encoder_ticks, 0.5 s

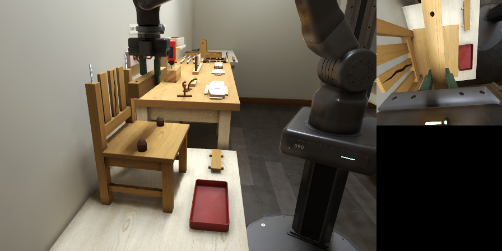R joints 51 41 70 0 69 -75, 364 -483 374, 0 0 -100, -40 92 0, 28. Torso joints 457. Base. Camera 942 35 531, -78 -51 -37, -55 83 1
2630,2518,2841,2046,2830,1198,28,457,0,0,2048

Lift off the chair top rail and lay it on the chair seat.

2610,2547,3028,2046,2615,1219,10,457,0,0,2048
